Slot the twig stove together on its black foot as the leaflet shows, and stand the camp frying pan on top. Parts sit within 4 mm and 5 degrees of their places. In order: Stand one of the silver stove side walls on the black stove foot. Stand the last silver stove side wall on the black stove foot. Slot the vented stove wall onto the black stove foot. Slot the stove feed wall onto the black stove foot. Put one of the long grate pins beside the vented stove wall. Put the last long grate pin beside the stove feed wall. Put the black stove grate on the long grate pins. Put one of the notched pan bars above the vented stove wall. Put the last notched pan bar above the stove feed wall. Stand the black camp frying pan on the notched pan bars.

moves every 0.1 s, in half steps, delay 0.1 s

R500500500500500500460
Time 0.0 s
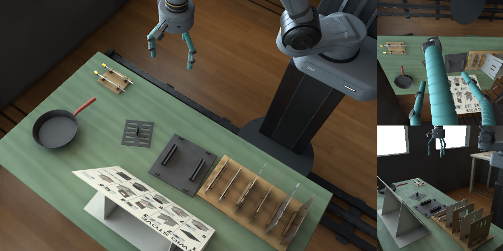C560 R496716439500600499599500515128e549615437

R499504491499496502460
R495508477499490502460
R490516458499482504460
R485524440497474508460
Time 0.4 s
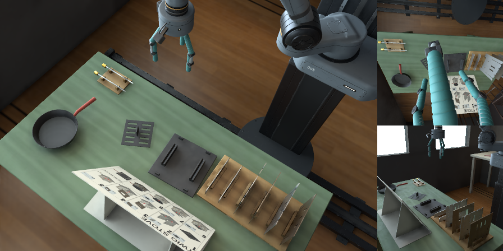C560 R495717435499600498598502520110e548615436

R486528425497468509460
R487530417494466511460
R492532414494466511460
R496530416496466511460
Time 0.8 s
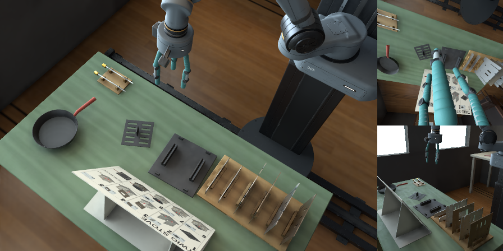C560 R492724418493600494590509543074e547617429

R503530414496464511462
R508528412495464513500
R514528414495466513500
R520528416495466513500
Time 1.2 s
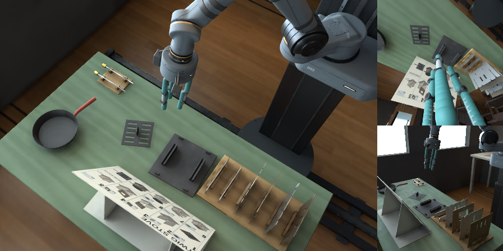C560 R493731399487598488574518565038e546618420

R526528416495464513500
R530528417496466511500
R535526421497466514500
R540524425497466514500
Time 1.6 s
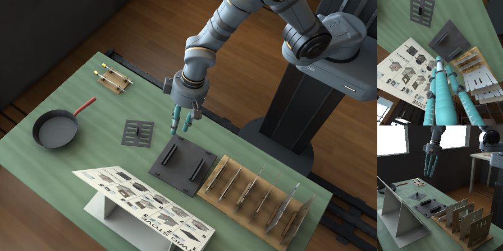C560 R499737381482597481552526581032e547620411

R539520438498468512500
R536516451498474512500
R532514458499478510500
R534512463499476510500
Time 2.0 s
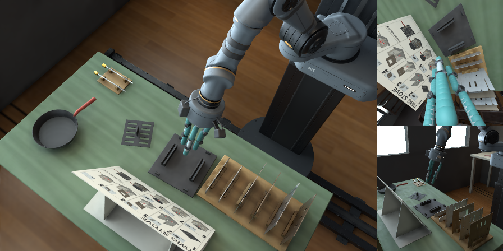C560 R508742368477594477530530591032e549621404

R538512460499476510500
R543512462499474510500
R546512459500472513500
R552512461499470515500
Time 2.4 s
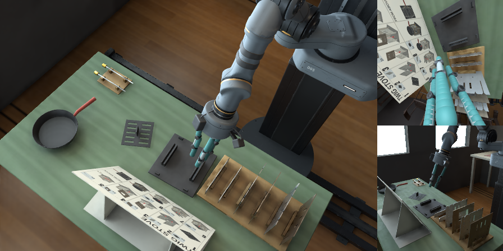C560 R517745360473592472509531595032e553625404

R555512464500468517500
R558510470500466517500
R556508473502466518500
R554508479501468520500
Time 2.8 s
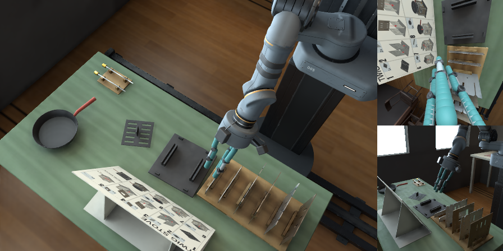C560 R527748354469589467485530594032e561629403

R553506483501470520500
R552502487501470520500
R550502490503470520500
R548500492503470520500
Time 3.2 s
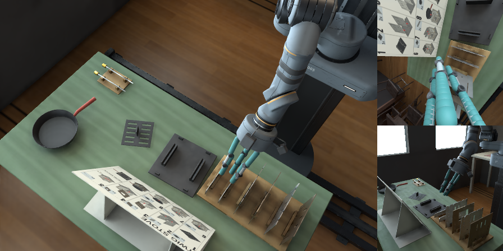C560 R540749350464584459456523587032e571631401

R547498493503470520500
R546496497503470520500e539508499
R543494498503470522500
R542492500501470522500
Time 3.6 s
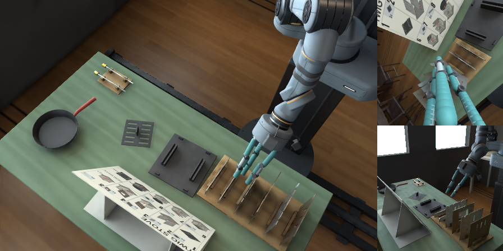C560 R551748349461578452434512574032e579632399

R540494500501474520500
R534498499501476520500
R524510498502482513500
R515522501502490507500
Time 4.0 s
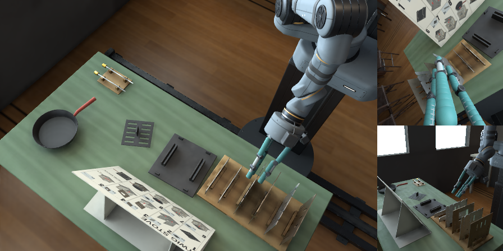C560 R559747349459573445420500559032e587634398

R506520500
R500514500
hold
hold
